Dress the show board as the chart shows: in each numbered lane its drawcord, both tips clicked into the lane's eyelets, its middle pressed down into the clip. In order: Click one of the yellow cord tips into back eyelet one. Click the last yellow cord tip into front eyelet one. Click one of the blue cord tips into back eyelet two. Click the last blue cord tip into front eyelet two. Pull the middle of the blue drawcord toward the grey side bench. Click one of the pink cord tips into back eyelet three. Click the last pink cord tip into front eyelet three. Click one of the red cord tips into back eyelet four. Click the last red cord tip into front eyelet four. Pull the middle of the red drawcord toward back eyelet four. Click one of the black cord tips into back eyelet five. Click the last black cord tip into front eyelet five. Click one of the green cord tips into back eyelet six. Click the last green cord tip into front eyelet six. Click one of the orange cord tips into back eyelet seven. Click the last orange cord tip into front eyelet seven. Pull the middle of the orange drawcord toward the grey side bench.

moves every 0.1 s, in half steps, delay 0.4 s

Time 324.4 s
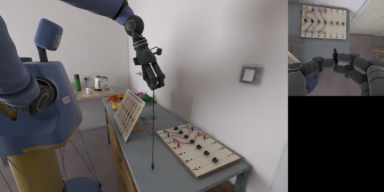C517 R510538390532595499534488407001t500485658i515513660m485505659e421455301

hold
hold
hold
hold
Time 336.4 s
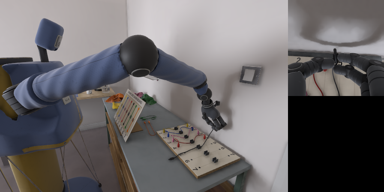C517 R609613435543588518538500408001t500485658i515513660m485505659e492502351

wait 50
R498498501500502500500
R495500503501508502500
R490502506503514507500
R486506507508522510500
R481510510511530513500
R477514509517540516500
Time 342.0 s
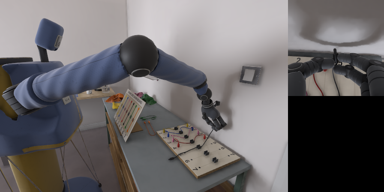C517 R609614435543588518537501407001t500485658i515513660m485505659e492502351

R475516510521546517500
R475518510523548516500
R473518510523550516500
R477514511525552516500
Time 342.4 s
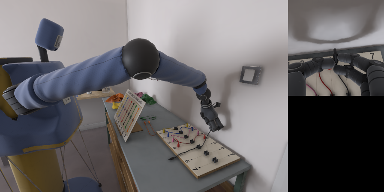C517 R606616437539591516519509402001t500485658i515513660m485505659e493504352

R481512510524552520500
R487508509524552522500
R490508508523554524500
R492506506525554523500
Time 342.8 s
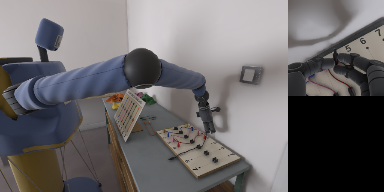C517 R601620438534592518481526405001t500485658i515513660m485505659e494511350

R490506506530554520500
R491506504531554516500e494546464
R491508504531554516500
R495506503533552518500
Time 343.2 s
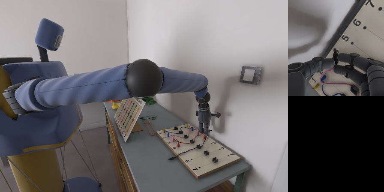C517 R599622440527593523442535426001t500485658i515513660m485505659e495519348

R503508497532548520500
R511510490532540522500
R515512487533534524500
R518512484536532523500
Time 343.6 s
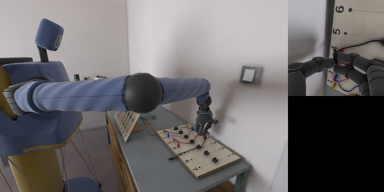C517 R597625441526591533415538463001t500485658i515513660m485505659e494528341

R516512483535530519500
R514510485534526514500
R511506488530522511500
R508504492523516508500
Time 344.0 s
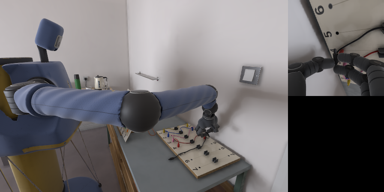C517 R600627439523586546404526498001t500485658i515513660m485505659e493539334

R505502495516510504500
hold
hold
hold
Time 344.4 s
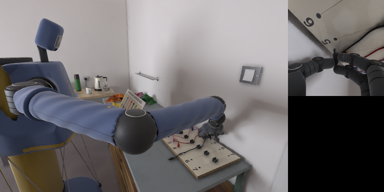C517 R603629437523576560403513520001t500485658i515513660m485505659e489550327

hold
R498498500504498501500
R496500499507494504500
R496502499509494504500
R498500500511494505500
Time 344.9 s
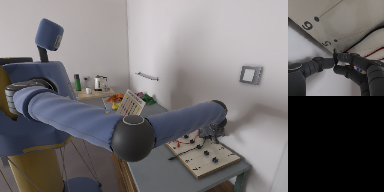C517 R604630436524574563404511524001t500485658i515513660m485505659e488554325

R496500499511494505500
R496502499509492506500
R496502499509492506500
R498502500509494504500
